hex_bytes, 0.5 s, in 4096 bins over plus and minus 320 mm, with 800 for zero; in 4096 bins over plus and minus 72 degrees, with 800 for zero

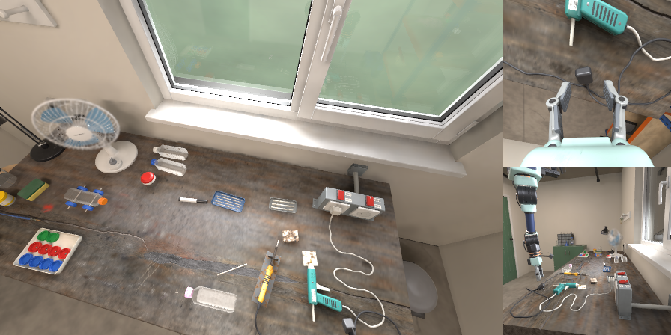R 251 753 -155, -1 99 11, 99 0 11, 56. Base. Camera 846, 0 84 54, 100 0 0

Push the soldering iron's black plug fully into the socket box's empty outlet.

7DD7E18D380C742724760800800800
